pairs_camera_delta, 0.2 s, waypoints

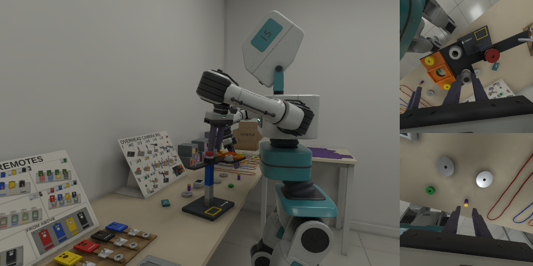R 210 185 1337, 33 94 3, 26 -12 96, 36. L 62 72 1038, -15 96 24, -78 4 -63, 29. Base. Camera 429, 0 -99 -12

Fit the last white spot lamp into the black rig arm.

R: position x=+0 y=+0 z=+0 | L: position x=-1 y=+2 z=+1 rotation rx=+0.1 ry=+0.0 rz=+0.0 grip=-10 | base forward=+0 left=+0 turn_left=+0.0
